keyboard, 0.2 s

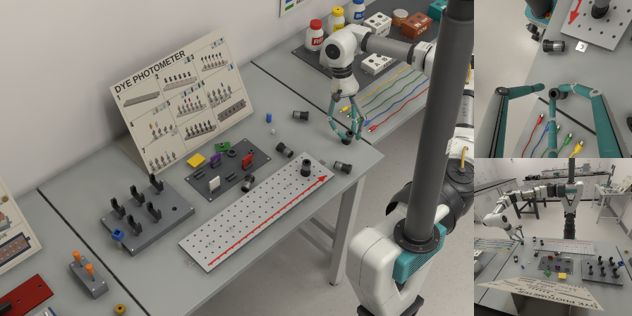R 347 1357 1310, 21 93 -29, -56 36 75, 31, tips 0 -27 200, 18 9 200, -17 8 199. Base. Camera 1406, 0 75 67, 100 0 0

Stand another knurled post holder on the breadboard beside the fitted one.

> a5 f2 w6 x4
